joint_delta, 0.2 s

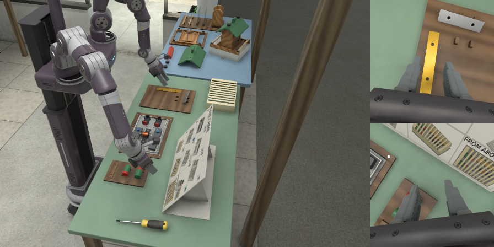R joints 41 49 38 63 -136 -37 -123, 465 -419 115, 30 30 -91, 70 -72 0, 44. L joints 23 12 95 74 159 34 0, 375 274 74, 55 2 -83, 4 -100 0, 42. Torso joints 883. Base. Camera 701 -1195 1074, -10 74 -66, 98 17 5

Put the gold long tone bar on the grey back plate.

R501499501501500500499501 L492530501467517501494500 B500500500
